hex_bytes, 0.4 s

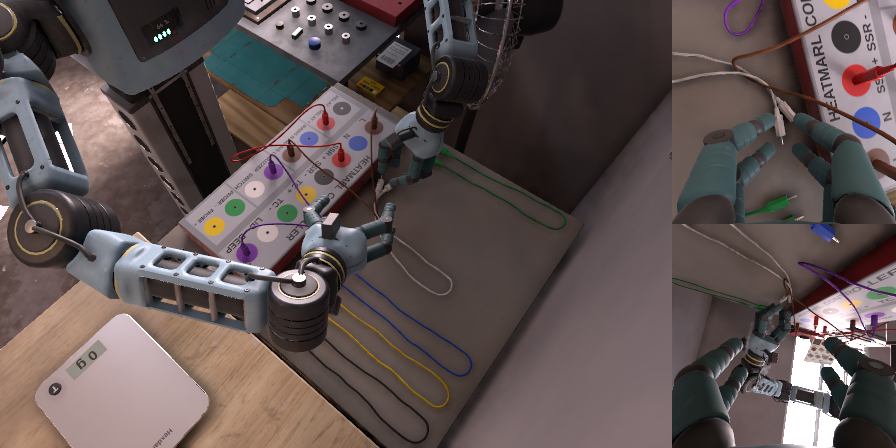R 6 581 338, 30 50 81, -95 15 25, 84, tips 19 -51 131, 19 50 131, -19 50 131, -19 -50 131. L 86 708 510, -37 92 -10, -56 -14 81, 18, tips 19 17 132, 19 -17 131, -19 -17 131, -19 17 131. Base. Camera 751, -3 87 49, 100 4 0

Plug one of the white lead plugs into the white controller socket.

8008008008008008003DD80080080080080080080080080080080080082B7C38EF86581078FD5B800800800800800800800800800800800800800800800
